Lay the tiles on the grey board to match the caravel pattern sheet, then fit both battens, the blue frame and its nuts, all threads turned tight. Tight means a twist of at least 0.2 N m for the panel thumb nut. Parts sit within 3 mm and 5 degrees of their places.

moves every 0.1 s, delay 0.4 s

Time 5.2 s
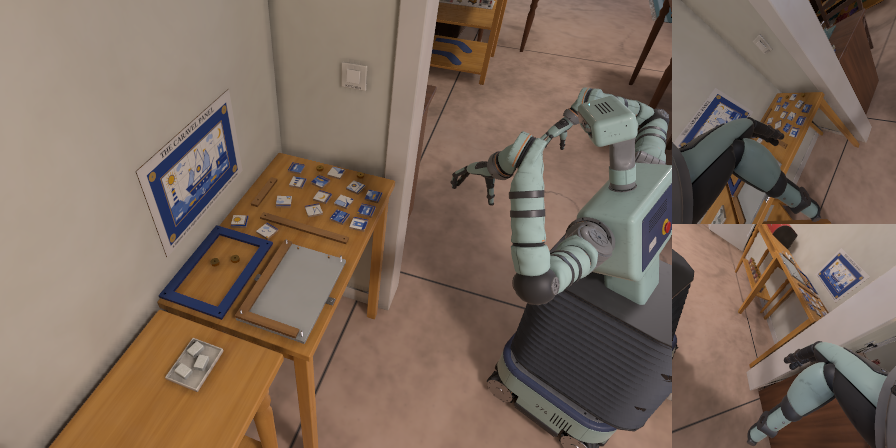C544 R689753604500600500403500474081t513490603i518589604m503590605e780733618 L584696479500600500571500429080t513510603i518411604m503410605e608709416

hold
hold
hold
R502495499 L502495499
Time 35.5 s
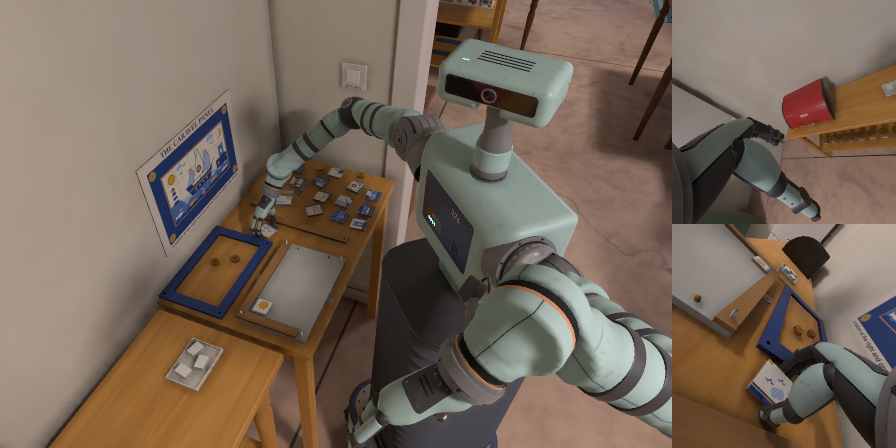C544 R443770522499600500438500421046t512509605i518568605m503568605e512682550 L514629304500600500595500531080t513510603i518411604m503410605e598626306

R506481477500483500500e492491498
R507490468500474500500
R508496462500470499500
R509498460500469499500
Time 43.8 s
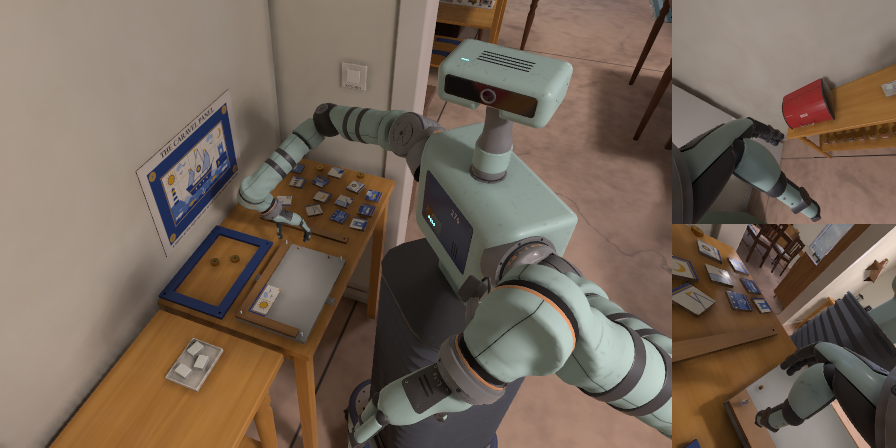C544 R467756503499600500600501497060t513503604i518576605m504576605e494680537 L514629303500600500595500531080t513510603i518411604m503410605e598626306

R518500554501488500500
R515502544501491500500
R509504527501494500500
R505506513
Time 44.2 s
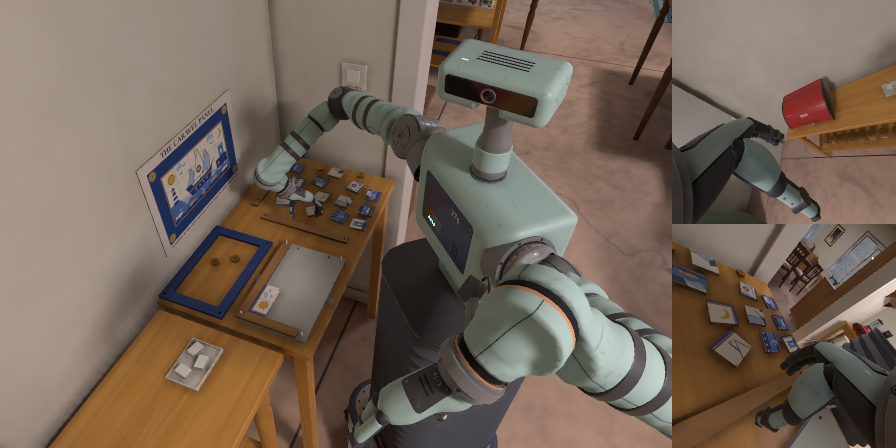C544 R474756524500600499599500513060t513503604i518576605m504576605e504673547 L514629304500600500595500531080t513510603i518411604m503410605e598626306

R502509504500499500500
R501508500
R501503500
hold
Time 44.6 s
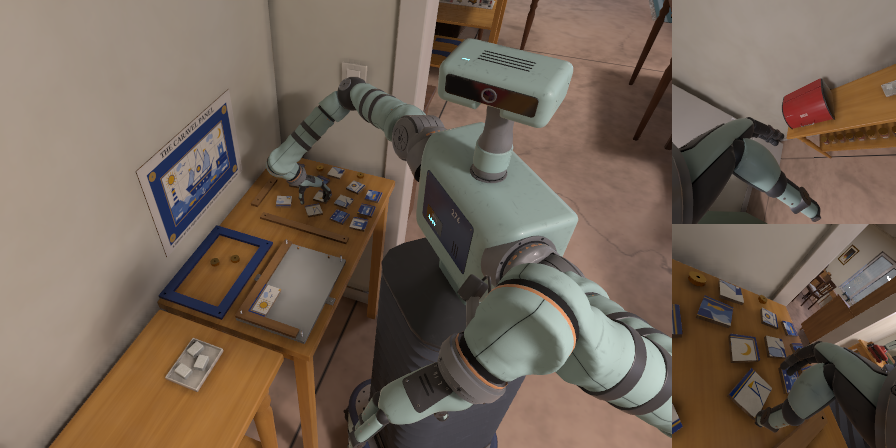C544 R480758544500600500596500527060t513503604i518576605m504576605e511669552 L514629304500600500595500531080t513510603i518411604m503410605e598626306

hold
hold
hold
hold
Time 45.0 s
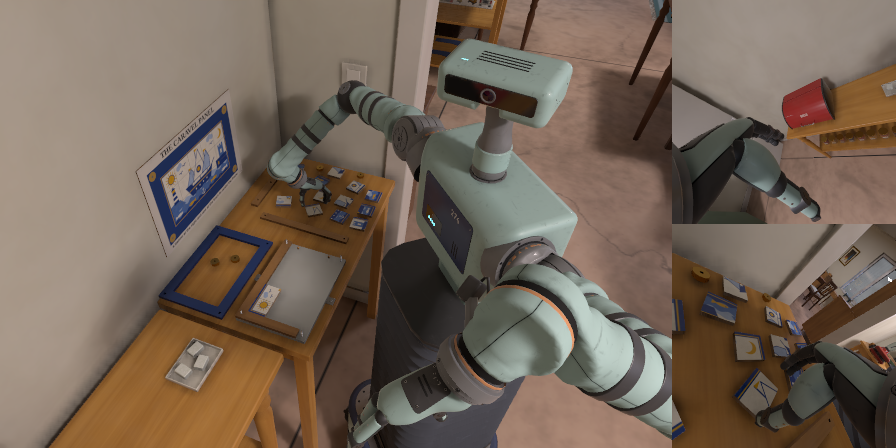C544 R480761544500600500596500527060t513503604i518576605m504576605e511671552 L514629304500600500595500531080t513510603i518411604m503410605e598626306

R501498499
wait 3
R500505500
R499512500
R500515500
R500515500
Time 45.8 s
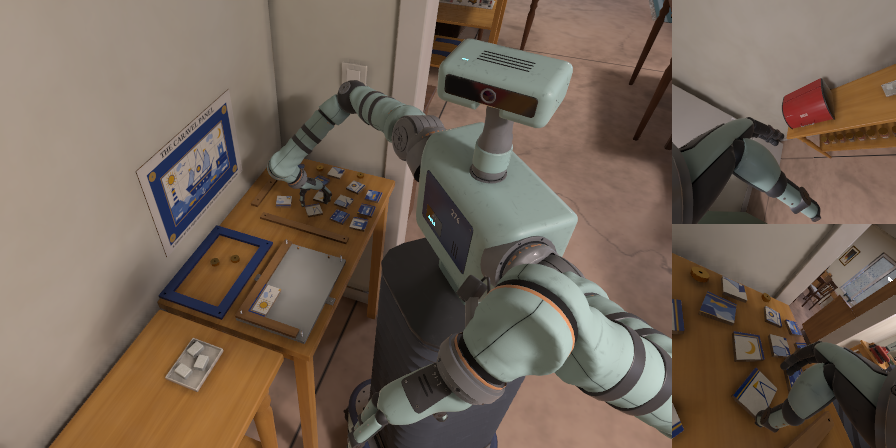C544 R481761544500600500596500527060t513503604i518576605m504576605e511671552 L514629304500600500595500531080t513510603i518411604m503410605e598626306

R501511500
R501507500
R501503500
hold
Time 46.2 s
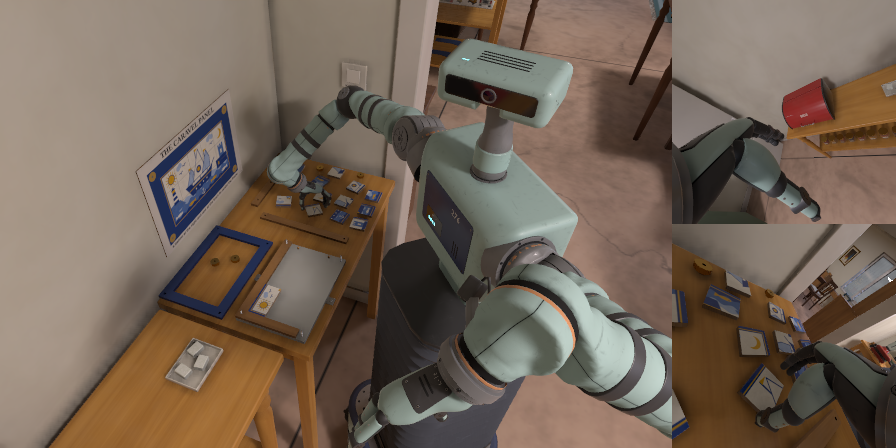C544 R480766544500600500596500527060t513503604i518576605m504576605e510675551 L514629304500600500595500531080t513510603i518411604m503410605e598626306

hold
Rt500505500i500495500m499495500
hold
Rt500505500i500495500m500495500
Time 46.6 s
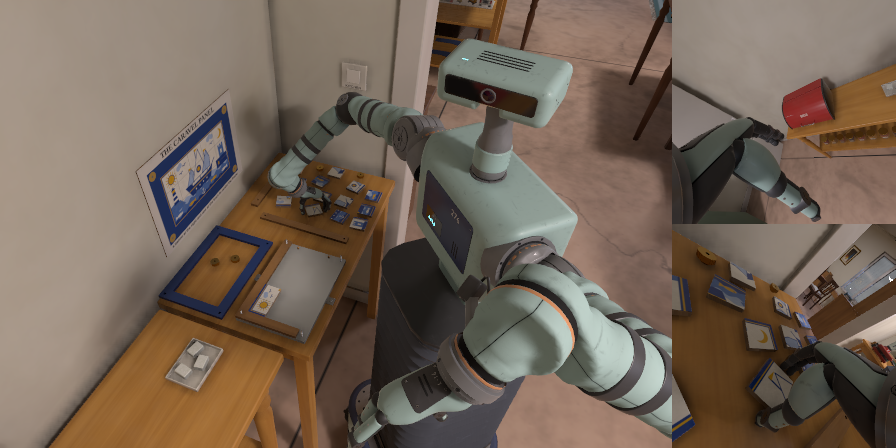C544 R480770544500600500596500527060t513503604i518576605m504576605e510679550 L514629304500600500595500531080t513510603i518411604m503410605e598626306

Rt500505500i500495500m500495500
Ri500495500m500495500
Rt500499500i500499500m500495500
Rt500503500i500498500m500500501
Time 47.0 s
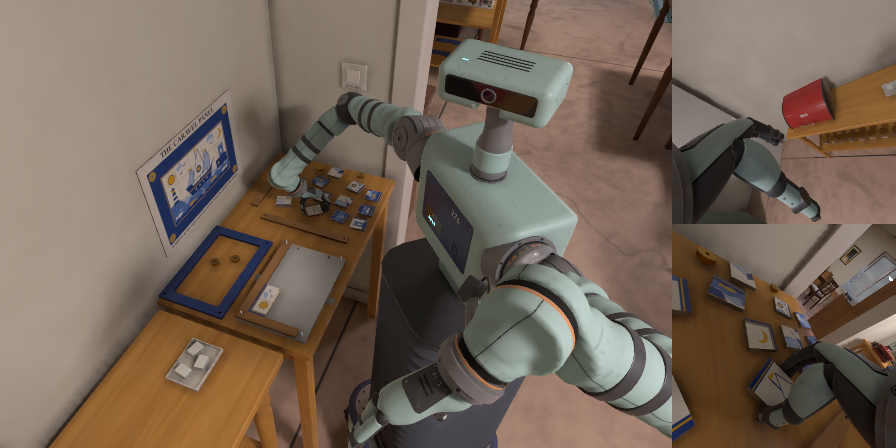C544 R480770544500600500596500527052t513507604i518571605m503572605e510679550 L514629304500600500595500531080t513510603i518411604m503410605e598626306

Rt500512499i500493500m500498500
Rt501520497i500488498m500496499
Rt501522496i500487498m500494498
R501493500t502522496i500485498m500492499
R501481500
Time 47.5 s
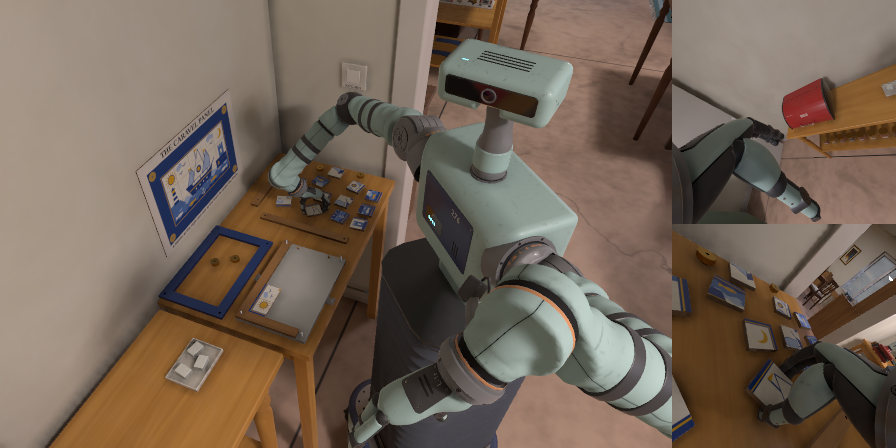C544 R480770544500600500596500527048t513508605i518568605m503568605e510679550 L514629304500600500595500531080t513510603i518411604m503410605e598626306

R500473498
R499471494500498500500
R497476485500494499500
R494484473500490499500
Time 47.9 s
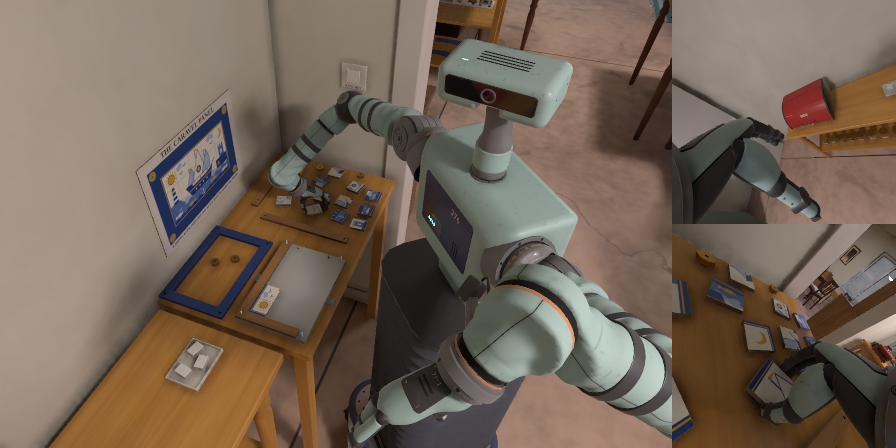C544 R480768544500600500596500527045t513511604i518568605m503568605e510678550 L514629304500600500595500531080t513510603i518411604m503410605e598626306

R490492462500486500500
R488497452500483500500
R487498446500481500500
R486499445500480500500
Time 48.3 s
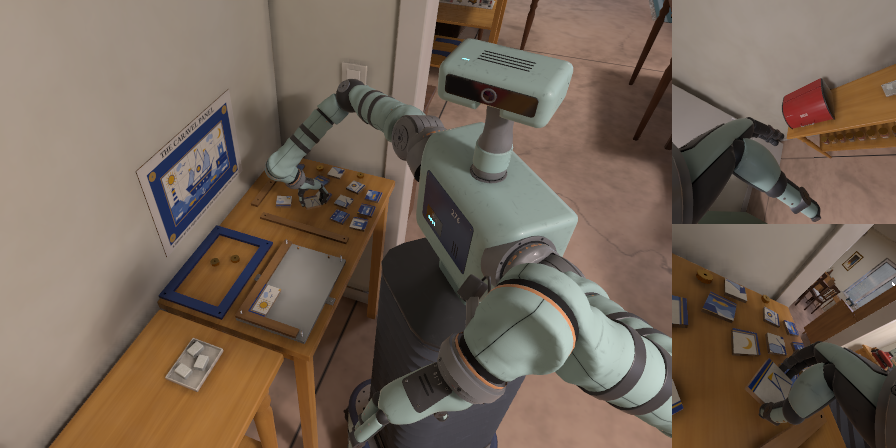C544 R479757539500600500594500533045t513511604i518567605m503568605e510670552 L514629304500600500595500531080t513510603i518411604m503410605e598626306

R487499445500481500500
R487499446499481500500
R487498446499480500500
R487498445500480500500
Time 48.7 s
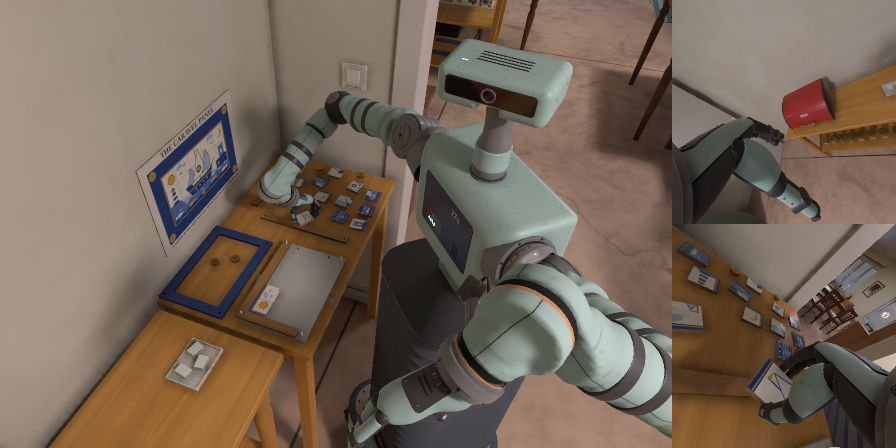C544 R474756521500600501584500554045t513511604i518567605m503568605e502675545 L514629304500600500595500531080t513510603i518411604m503410605e598626306

R487499446500481500500
R487501448499482500500
R490502459499485501500
R495502475500490501500
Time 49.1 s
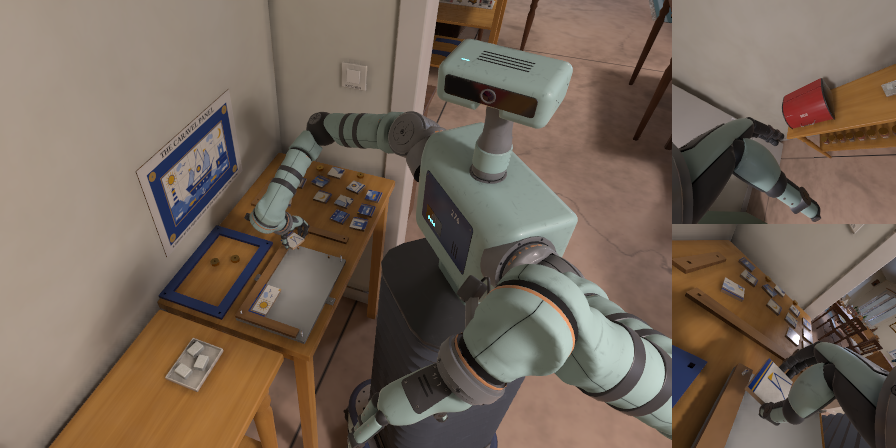C544 R466756494500600500561499579045t513511604i518567605m503568605e490683531 L514629303500600500595500531080t513510603i518411604m503410605e598626306

R498503489
R500506497499499500500
R501506501
hold
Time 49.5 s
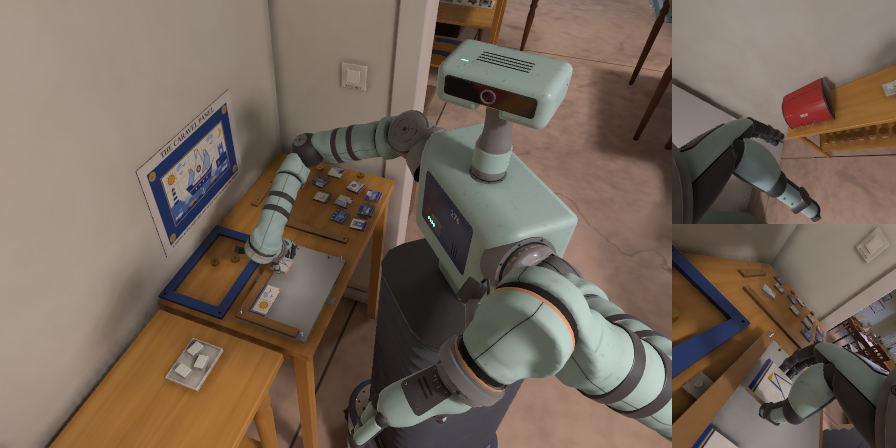C544 R461758473500600501540499592045t513511604i518567605m503568605e480688513 L514629303500600500595500531080t513510603i518411604m503410605e598626306

hold
hold
R500505502
R500511503500499501500
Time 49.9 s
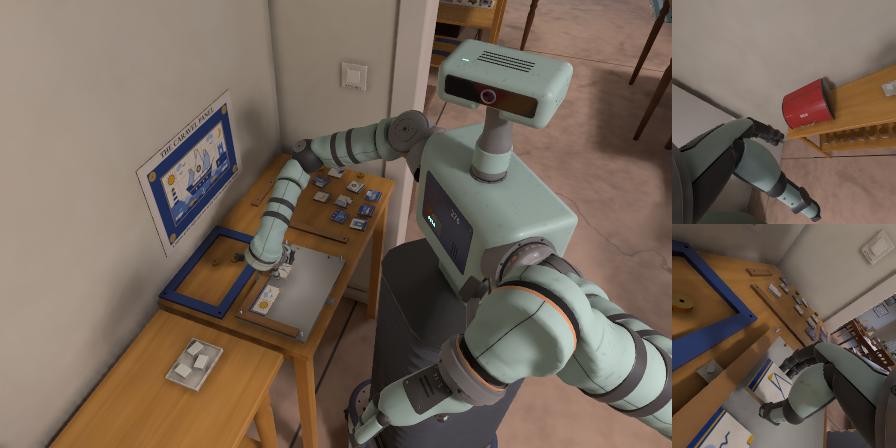C544 R461760471501600500538499593045t513511604i518567605m503568605e480690510 L514629303500600500595500531080t513510603i518411604m503410605e598626306

R501512502
R501511501500500500500
R500509501
R499505501
R498501502
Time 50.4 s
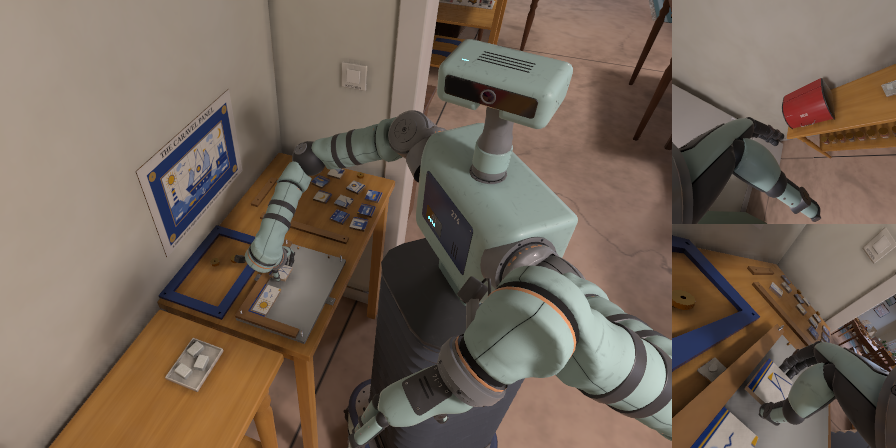C544 R460763472500600500537500593045t513511604i518567605m503568605e481693510 L514629303500600500595500531080t513510603i518411604m503410605e598626306

R498500502
hold
hold
hold
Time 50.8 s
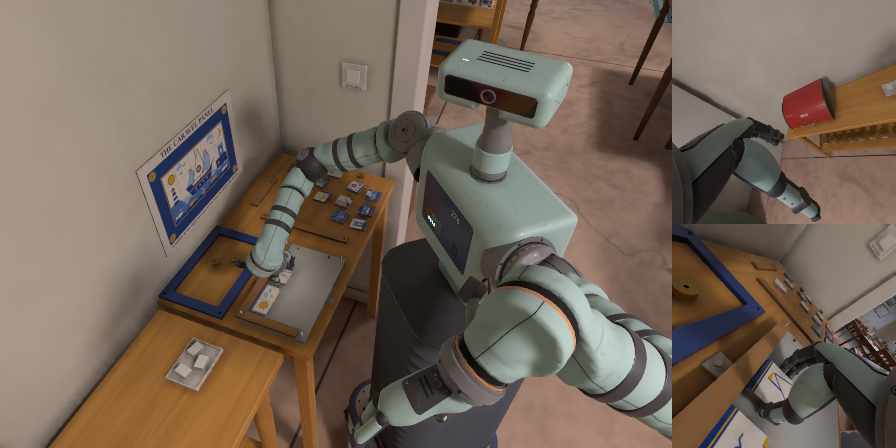C544 R460767472500600501537499593045t513511604i518567605m503568605e483696509 L514629303500600500595500531080t513510603i518411604m503410605e598626306

Rt501511499i499493499m501496499
Rt501500500i500499500m500499500
Rt500499500i500501500m500501500
Rt500499500i500502500m500502500
Rt500499500i500502500m500503500
Rt500498500i500503500m500503500
Rt501495500i500505500m500505500
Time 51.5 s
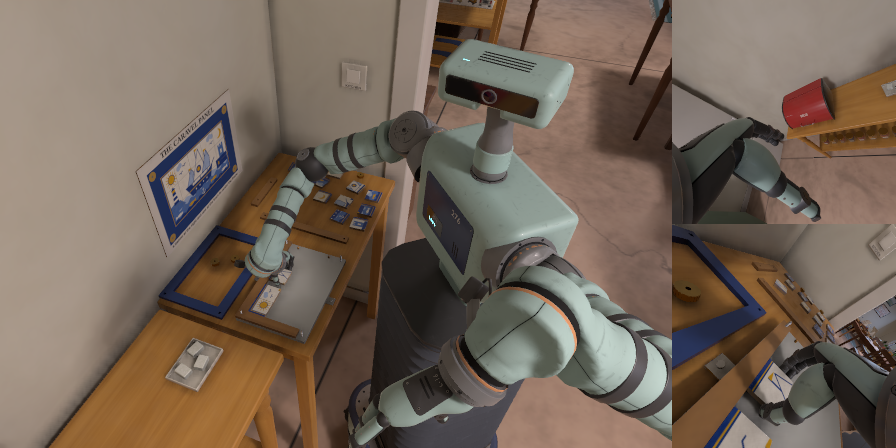C544 R459767472500600501537499593047t513509604i518568605m503568605e483696508 L514629303500600500595500531080t513510603i518411604m503410605e598626306

Rm500505500
Rm500505500
hold
R501498501497500501500i500499500
R502496502492500503500t499500500m501500501
R502495503488500505500t500507500i500497500m500498500
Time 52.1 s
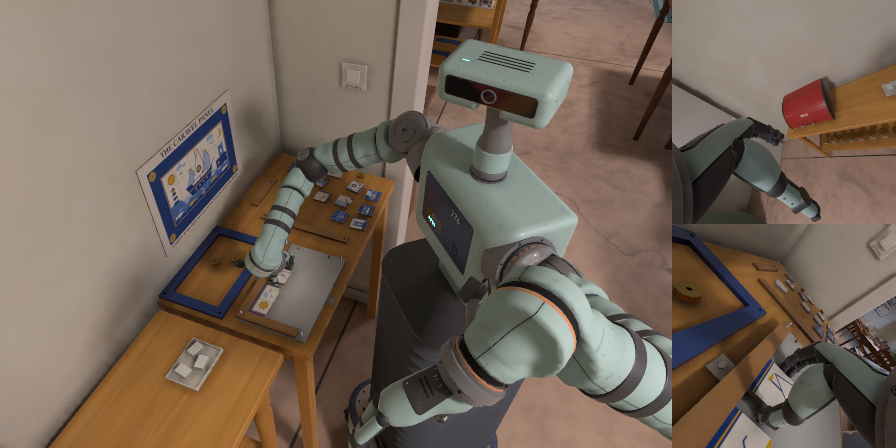C544 R459767472500600500537500593056t513505604i518574605m503574605e483696509 L514629303500600500595500531080t513510603i518411604m503410605e598626306

R501495502487500505500t500514500i500493500m500495500
R499496498490500504500t501520498i500489499m500493499
R496497492495500502500t500496500i500502500m500499500
R495499488
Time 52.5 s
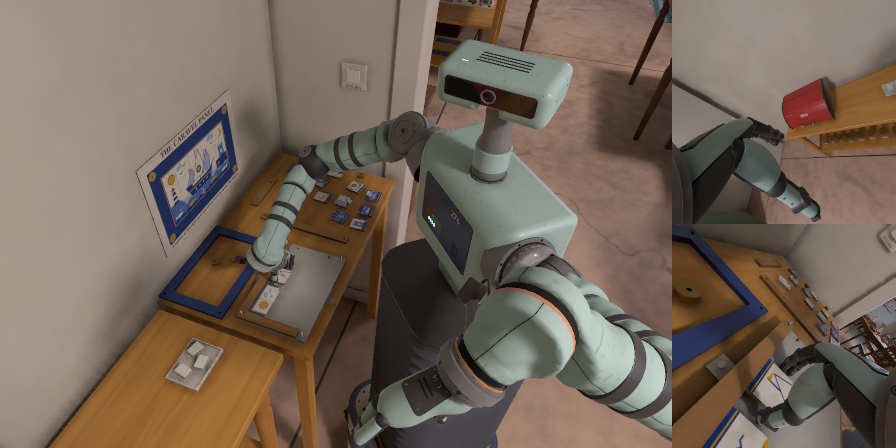C544 R459766472497600493537508593058t513504604i518574605m504576605e484696512 L514629303500600500595500531080t513510603i518411604m503410605e598626306

R496499488
R498498492
Rm500501500
hold
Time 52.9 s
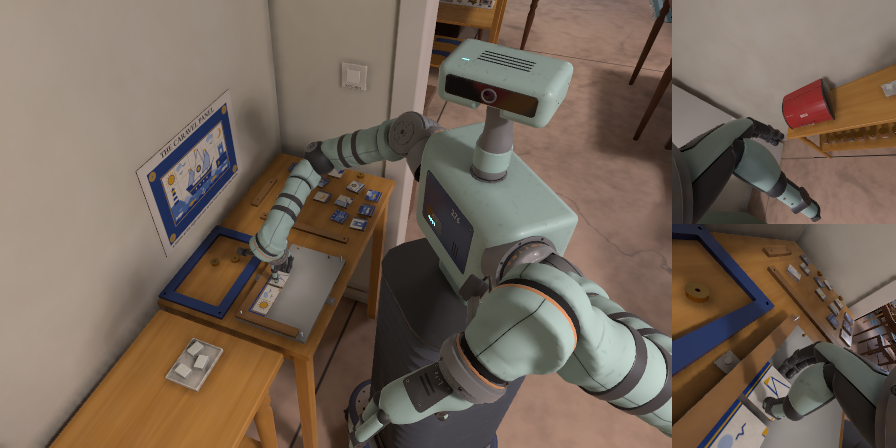C544 R458765470492598481536521591043t513514604i518569605m503571605e488697517 L515629304500600500595500531080t513510603i518411604m503410605e598626306

R500499501t500499500m500499500
hold
Rm500498500
Ri500498500
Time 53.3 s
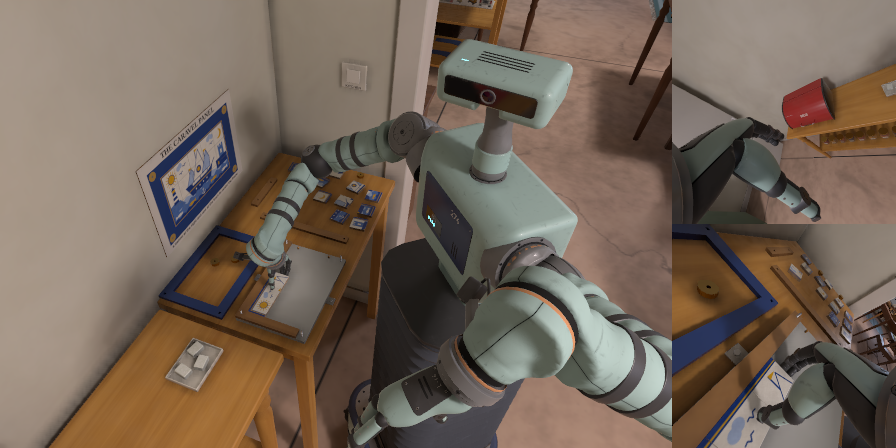C544 R457765467493598481536520591055t513506605i518574605m503574605e486698514 L514629303500600500595500531080t513510603i518411604m503410605e598626306

R501499501t500497500i500501500m500501500
R502499503
R502498504501500501500
R502492503506500503500i500501500m500501500
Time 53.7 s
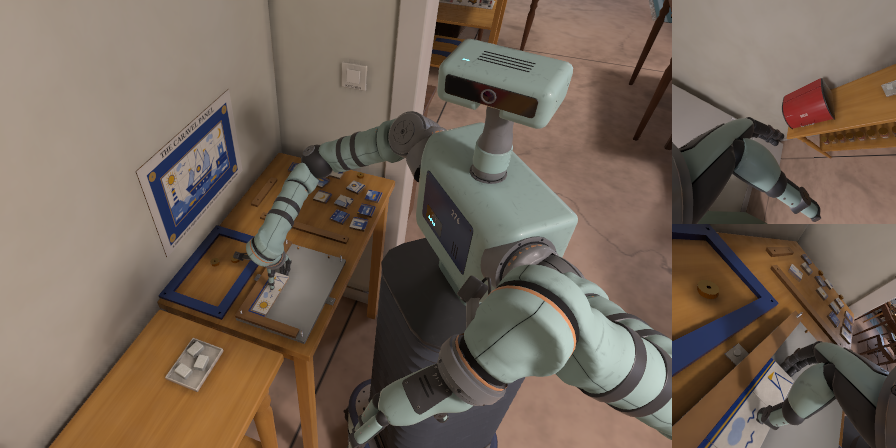C544 R457765467492598481536520591056t513506605i518574605m503574605e486698514 L514629303500600500595500531080t513510603i518411604m503410605e598626306

R502486501511501505500
R502483501514502506500
R501483505514504506500
R500486519511509504500
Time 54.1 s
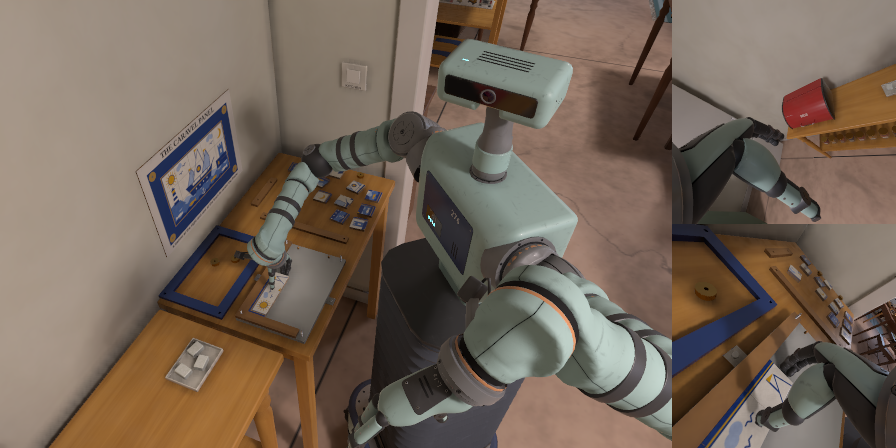C544 R457765468491598483536519591059t513503605i518575605m503575605e486698515 L514629303500600500595500531080t513510603i518411604m503410605e598626306

R499490534508514503500e500487513
R498495547504519501500
R498498556501521500500
R498499559500522500500
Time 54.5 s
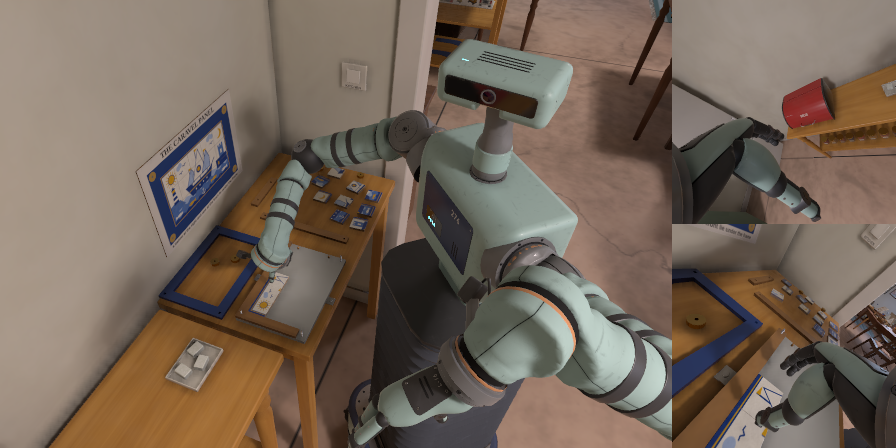C544 R457758470482598503540504592060t513503605i518575605m503575605e480691510 L514629303500600500595500531080t513510603i518411604m503410605e598626306

R498499559500523500500
R498499558500523500500
R497499558500522500500
R497499558500522500500
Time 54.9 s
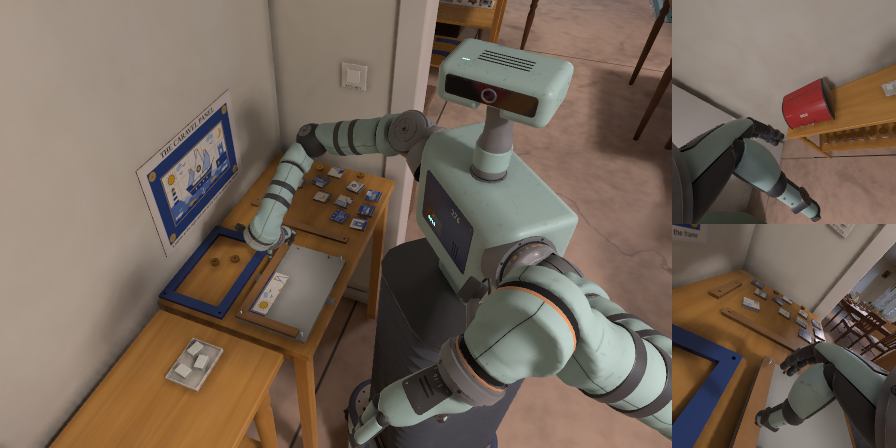C544 R457756488483598513561500579060t513503605i518575605m503575605e483685521 L514629303500600500595500531080t513510603i518411604m503410605e598626306

R498498559500522500500
R498498559500522500500
R498499558500522500500
R498500557501522500500
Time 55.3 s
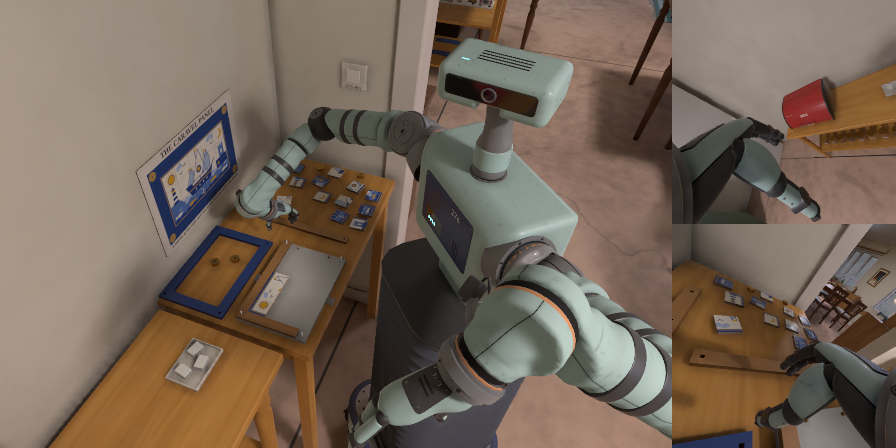C544 R456757518489598518587501550060t513503605i518575605m503575605e490681533 L514629303500600500595500531080t513510603i518411604m503410605e598626306

R497501553501521501500
R499503537501514501500
R500504520501507500500
R500507508501503500500
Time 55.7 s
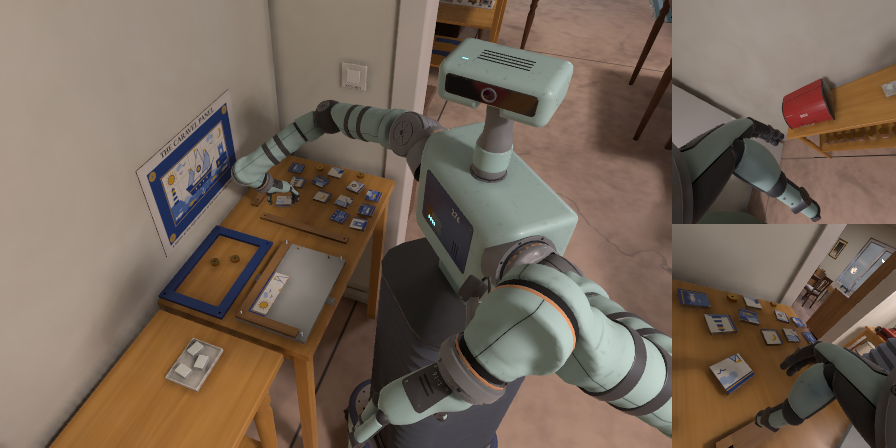C544 R455757544497598520599500517060t513503605i518575605m503575605e495679539 L514629304500600500595500531080t513510603i518411604m503410605e598626306

R501509502
R501505500
hold
hold
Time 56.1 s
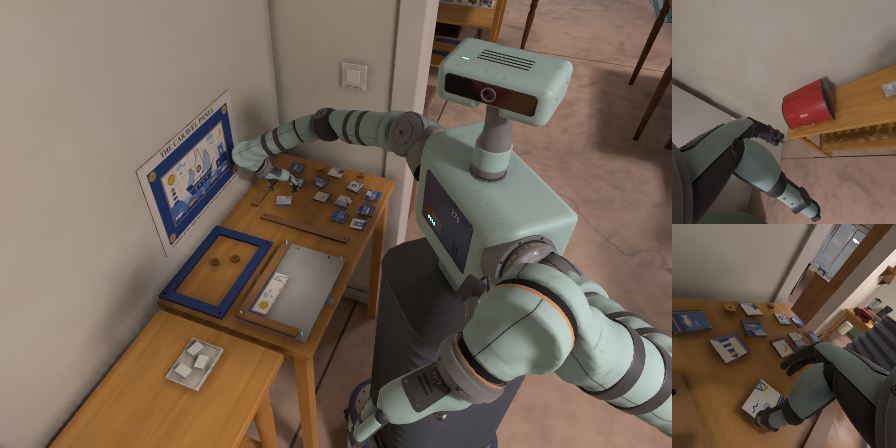C544 R454759558501598520600500498060t513503605i518575605m503575605e493683535 L514629304500600500595500531080t513510603i518411604m503410605e598626306

hold
R501505499
R500512498
R500515498
R500514499
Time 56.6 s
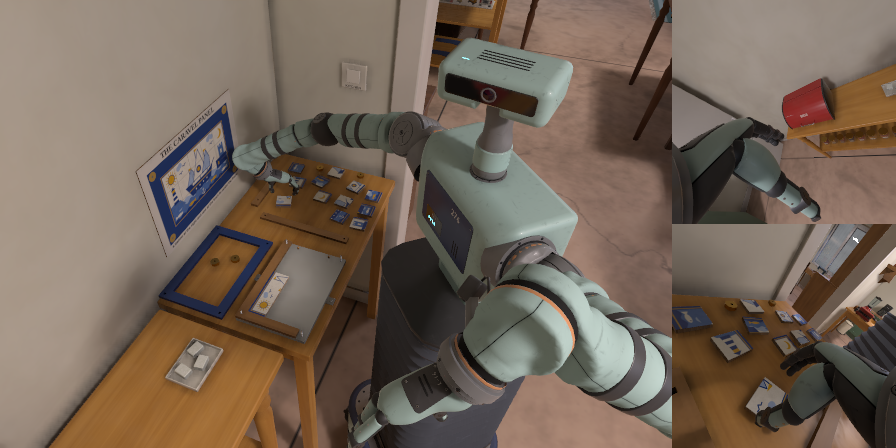C544 R454761558500598521600500498060t513503605i518575605m503575605e493685533 L514629304500600500595500531080t513510603i518411604m503410605e598626306

R501511500
R501507500
hold
R501500500
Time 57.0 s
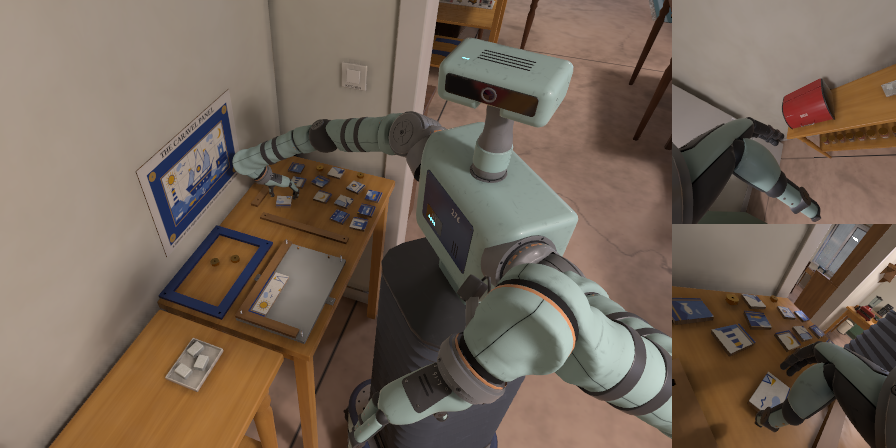C544 R454766558500598521600500498060t513503605i518575605m503575605e491689529 L514629304500600500595500531080t513510603i518411604m503410605e598626306

R501500500
hold
Rt500502500i500498500m500497501
Rt500504500i500495500m500495501
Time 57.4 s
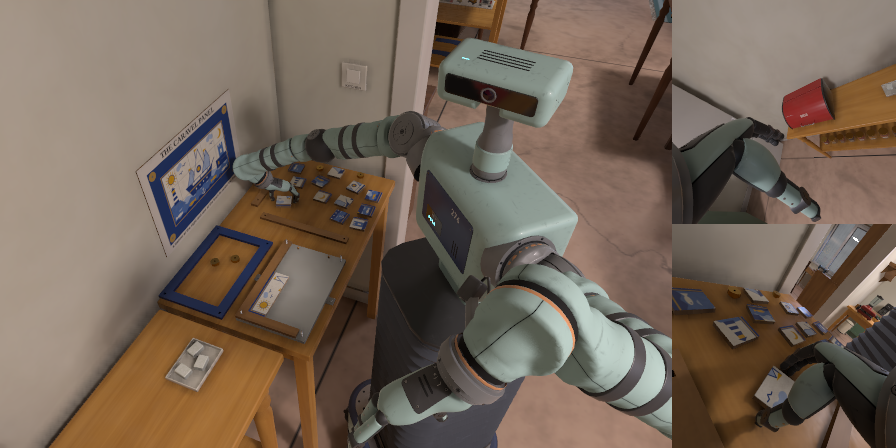C544 R454770558501598521600500498060t513503605i518575605m504576605e489692524 L514629303500600500595500531080t513510603i518411604m503410605e598626306

Rt500504500
Rt500504500i500495500m500495500
R500500500500501501500t500504500i500495500m500495500
Rt500504500i500495500m500495500
Rt500504500i500499500m500495500
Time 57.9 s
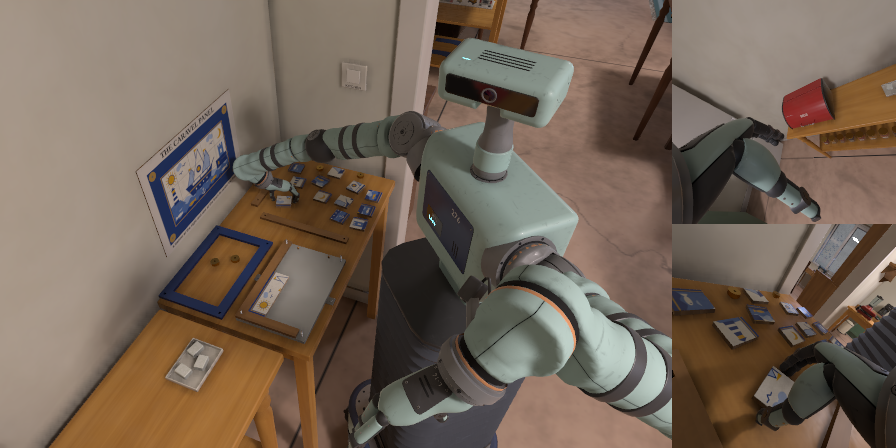C544 R454769558501598521600500498055t513505605i518572605m504575605e489692524 L514629303500600500595500531080t513510603i518411604m503410605e598626306

Rt500499500i500501500m500495500
Rm500495500
Rm500495500
Rt500508500i500495500m500498500
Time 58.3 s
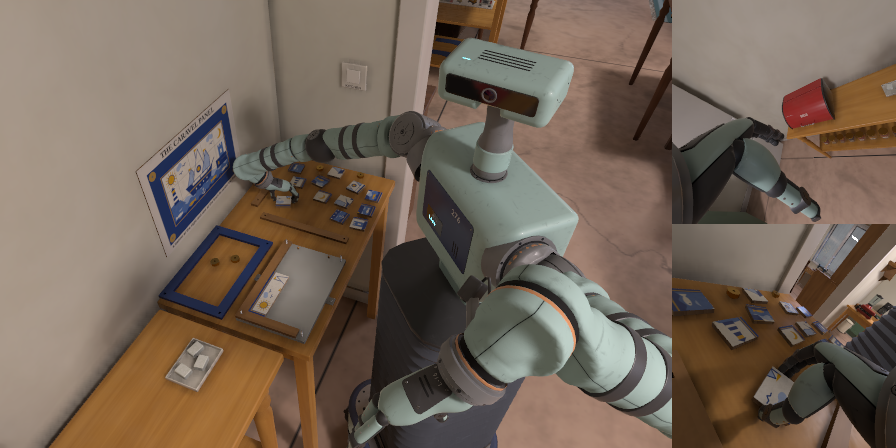C544 R454769558501598521600500497049t513508605i518568605m504571605e489692524 L514629303500600500595500531080t513510603i518411604m503410605e598626306

Rt501516498i500490499m500496499
R501498500t501522497i499487498m500494499
R501488500m500493499
R501476500t501521496i499486497m500491498
R502472496500503500500t501515496i500490498
R503473490499508500500t501514496m500490498
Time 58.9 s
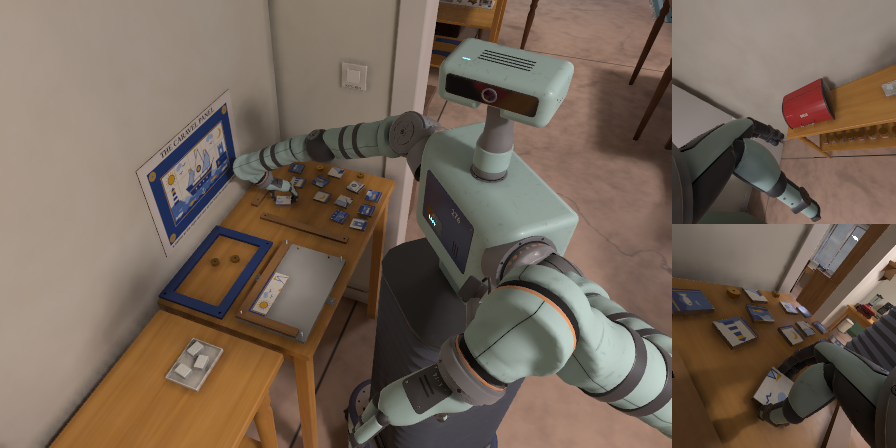C544 R454769558500598521600500497046t513509605i518568605m504568605e489692524 L514629303500600500595500531080t513510603i518411604m503410605e598626306

R505480480499515500500i500498500
R506488470500522500500t500512497
R506494464500527500500
R506497461499530499500
